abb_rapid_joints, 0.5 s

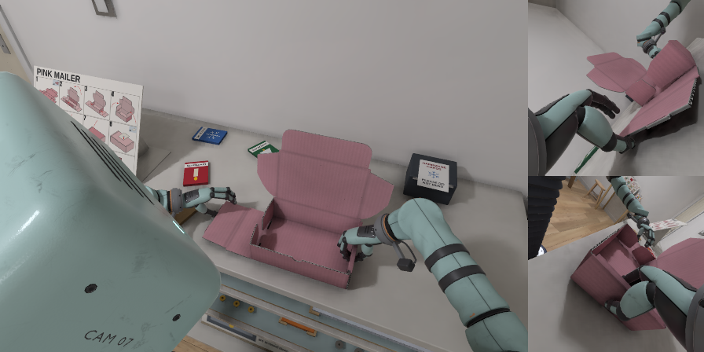R joints 53 48 -39 84 117 -83 -33, 534 -171 28, 3 2 -100, 5 100 2, 3, tips 14 32 103, 19 47 104, 4 48 104. L joints 26 39 -17 87 127 -43 -65, 563 175 32, 41 -57 -71, -42 57 -71, 46, tips 12 -10 105, 17 -69 105, 4 -69 105. Torso joints 213. Base. Camera 41 -171 691, 68 30 -67, 38 -92 -3
T_ROB_R: MoveAbsJ [52.9,48.0,-39.3,83.6,116.8,-83.5,-33.2], vmax, fine, tool0;
T_ROB_R: g_MoveTo 3.5;
T_ROB_R: Set_thumb [14.0,31.6,102.6];
T_ROB_R: Set_index [18.8,46.9,104.2];
T_ROB_R: Set_middle [4.4,48.4,104.2];
T_ROB_L: MoveAbsJ [25.6,39.0,-16.7,86.8,126.7,-43.1,-64.7], vmax, fine, tool0;
T_ROB_L: g_MoveTo 46.3;
T_ROB_L: Set_thumb [12.4,-10.0,104.8];
T_ROB_L: Set_index [17.2,-69.1,105.2];
T_ROB_L: Set_middle [3.5,-68.8,105.2];
Set_torso [212.6];
Set_base [0.0,0.0,0.0];

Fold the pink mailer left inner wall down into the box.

T_ROB_R: MoveAbsJ [53.4,47.6,-39.7,82.3,117.7,-84.1,-32.8], vmax, fine, tool0;
T_ROB_R: g_MoveTo 6.6;
T_ROB_R: Set_thumb [14.0,30.2,102.7];
T_ROB_R: Set_index [18.9,49.0,104.4];
T_ROB_R: Set_middle [4.6,50.4,104.4];
T_ROB_L: Set_thumb [13.4,-10.0,104.2];
T_ROB_L: Set_index [17.2,-69.0,105.2];
T_ROB_L: Set_middle [3.6,-68.9,105.3];
Set_base [0.1,0.0,0.0];
